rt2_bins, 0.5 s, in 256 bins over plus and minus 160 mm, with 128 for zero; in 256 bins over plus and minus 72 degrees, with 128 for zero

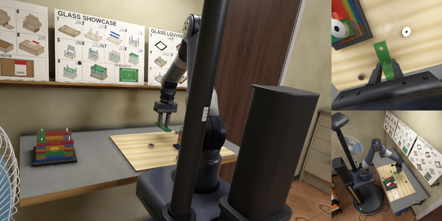R 477 -120 96, 1 0 -100, 5 100 0, 29. Base. Camera -428 488 463, 80 -54 -26, -52 -84 14

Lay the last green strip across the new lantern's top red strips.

0 125 223 140 128 128 127 211 128 128 128
